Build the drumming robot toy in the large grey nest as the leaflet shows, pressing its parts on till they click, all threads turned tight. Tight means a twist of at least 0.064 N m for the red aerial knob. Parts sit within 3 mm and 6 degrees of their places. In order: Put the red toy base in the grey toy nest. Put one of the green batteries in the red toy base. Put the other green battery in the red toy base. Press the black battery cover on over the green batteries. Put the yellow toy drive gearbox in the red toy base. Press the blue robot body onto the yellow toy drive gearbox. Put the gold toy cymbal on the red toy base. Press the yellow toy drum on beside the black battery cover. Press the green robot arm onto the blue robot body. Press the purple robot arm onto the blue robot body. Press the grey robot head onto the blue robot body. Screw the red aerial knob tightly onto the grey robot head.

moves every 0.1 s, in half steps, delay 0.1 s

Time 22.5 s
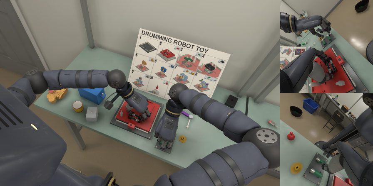C553 R537685327500600500466500406026t515526624i524567625m506567626r490540566l478539559e580607292 L505687357497600508408494538051t515488625i523422625m506422625r490457556l478459551e407644365

L500506500491500496500
L500508502491500496500
L498510502
L498510500
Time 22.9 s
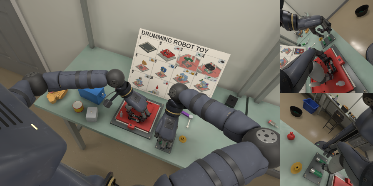C553 R537685327500600500466500406026t515526624i524567625m506567626r490540566l478539559e580607292 L505689357499600502408499538051t515488625i523422625m506422625r490457556l478459551e406647364

L500506500
L500504500
L500504500500500500500
hold
hold
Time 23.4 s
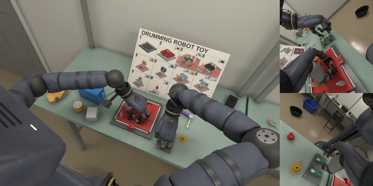C553 R537685327500600500466500406026t515526624i524567625m506567626r490540566l478539559e580607292 L505689357500600501408500538051t515488625i523422625m506422625r490457556l478459551e405648364

R498522500500504500500 L500502500t502465492i499517497m500517495
R496544501500508500500t500503500i500497500m500498499 L500500500t499500500i500501500m500501500
R498544502i500499500m500497499 Lt500502500i500499500m500499500
R500530500i500498501m500496500 Lt500502500i500497500m500497500
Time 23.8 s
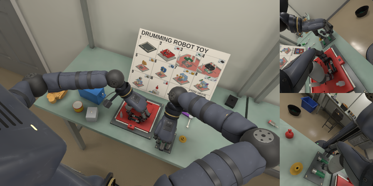C553 R537691327500600500463500407024t515527624i524566625m506566625r490540566l478539559e580609292 L505689357500600501408500538054t515490625i523421625m506421625r490457556l478459551e405648364

R500516500t500503500i500496500m500496500 Lt500502499i500496500m500496500
Rt500503500m500496500 Lt500507499i500492500m500492500r500501502l500501501
Ri500494500m500495500 Lt500508499i500487500m500488500r501503503l501503503
Rt500503500i500495500m500495500 Lt500504500i500490500m500491500r500502506l501502505
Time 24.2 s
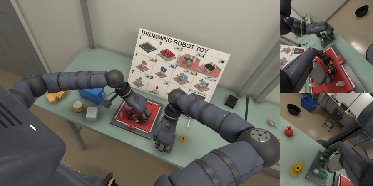C553 R537694327500600500463500407017t515531624i524563625m506562625r490540566l478539559e580611293 L505689357500600501408499538065t515495624i523415625m506415625r490458557l478459551e405648364

R500502500t500503500i500495500m500495500 Lt500499501i500495500m501494500r500501504
Rt500503501i500494500m500495500 Li500502500m501497500r500500503l500500503
Rt500498500i500494500m501500500 Lt500497500i500505500r500500502l500499503
Rt500501499i499498499m500499499 Lr500500502l500500504
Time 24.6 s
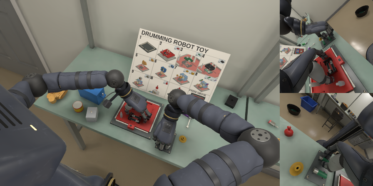C553 R537693327500600500463500407011t515532625i524558626m506558626r490540566l478539559e580611293 L505689357500600501408499538072t515496625i523410626m507407625r490460562l478461557e405648364

Rt500506498i499498498m500497498r500500499 Lr500500502l500500502
Rt501512497i499496498m499495498r500500497l501500497 Lr500500502l500500501
Rt501513497i499495498m500494498 Lm500501500r500500502l501500501
Rr500500497 Lr500500502
